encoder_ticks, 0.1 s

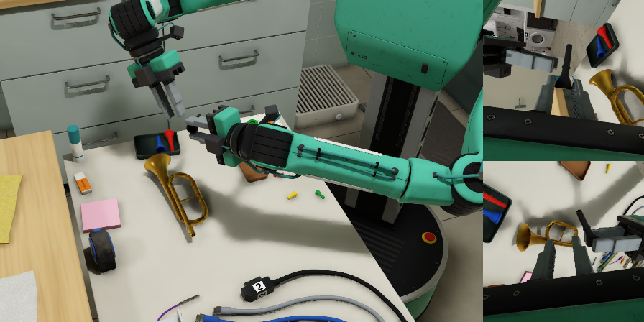R joints 39 63 -23 108 98 -91 34, 538 -345 167, 11 52 -85, -4 85 52, 24. L joints 67 2 -73 77 111 -42 38, 557 -282 162, -18 -93 -33, 8 32 -94, 24. Torso joints 595. Camera 1347 242 963, -65 -34 -68, -49 87 4
2495,2760,1786,3280,3164,1008,2437,24,2807,2076,1220,2924,3315,1565,2477,24,595

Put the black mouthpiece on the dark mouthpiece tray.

2560,2733,1755,3287,3151,938,2401,24,2807,2076,1220,2924,3314,1565,2477,1,595
